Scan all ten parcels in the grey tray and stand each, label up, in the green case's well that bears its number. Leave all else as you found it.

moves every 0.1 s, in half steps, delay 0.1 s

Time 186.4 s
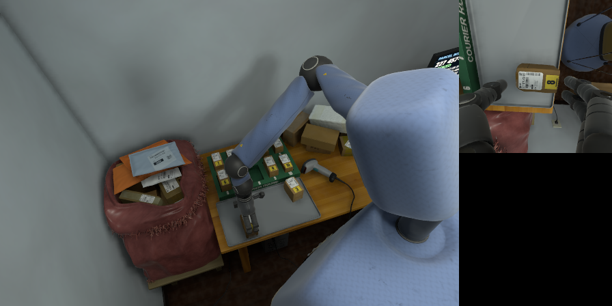C550 R484792399500600500528500404109t500433676i515565678m485565678e556653460

R501500492
hold
hold
hold
R501504498500502500500
R501512496
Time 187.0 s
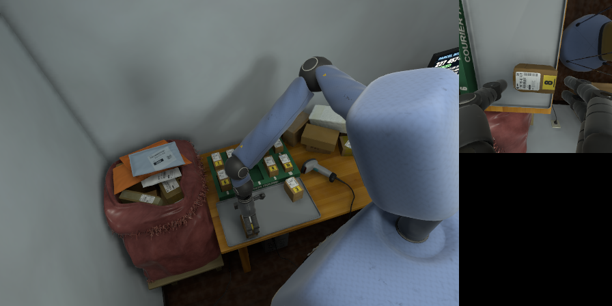C550 R484793398500600500528500404109t500433676i515565678m485565678e556654460

R501524496
R499530497
R499536497
R499538497
R501530498
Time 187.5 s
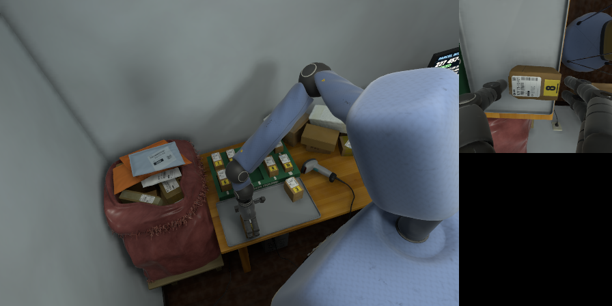C550 R485801398501600500527499404109t500433676i515565678m485565678e555661459

R499520497
hold
R500502496
hold
R501498498
Re502498501
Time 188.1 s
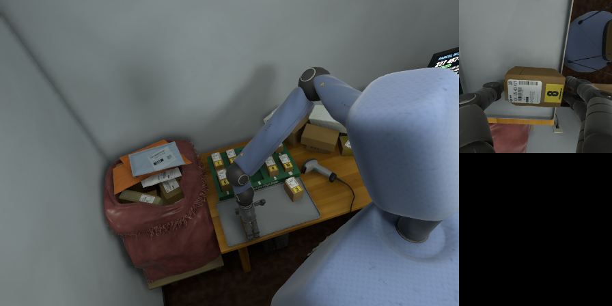C550 R485804398500600500527500404109t500433676i515565678m485565678e555663459

hold
Rt500505500i500495500m500495500
hold
Ri500495500m500495500
Rt500499500i500495500m500495500
